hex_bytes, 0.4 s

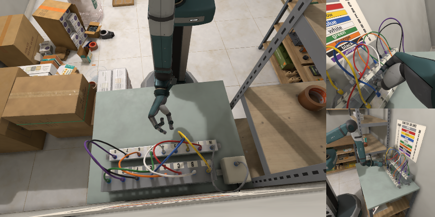R -3 679 240, 51 35 -79, -84 0 -54, 7, tips 15 30 124, 15 62 125, 7 43 74. Base. Camera 827, -3 90 44, 100 3 0

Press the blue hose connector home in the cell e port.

6555FC4938056CB919ECB8008008008008008007F2802801800800800
